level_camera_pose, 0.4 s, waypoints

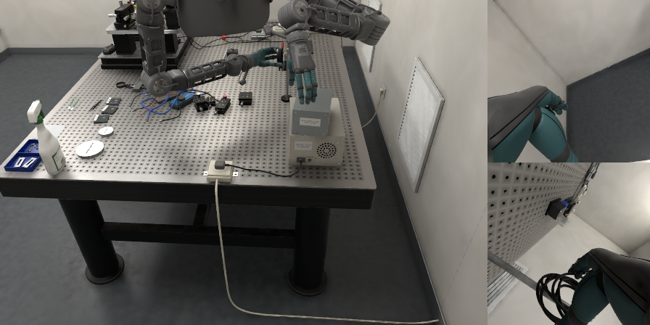R 133 740 1707, 99 1 -11, 11 1 99, 94, tips 15 -8 124, 21 101 125, 4 101 125, -13 100 121. L 138 572 1086, 0 100 0, -21 0 98, 96, tips 15 12 123, 21 -106 124, 4 -106 125, -13 -107 122. Base. Camera 941, -2 61 79, 100 4 0
R533685677599501489511501599094t500500500i500500500m500500500r500500500 L535643521500600500479500598096t500500500i500500500m500500500r500500500 B500500500

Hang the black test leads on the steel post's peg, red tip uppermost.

R532685677599501489511501599092i500499500
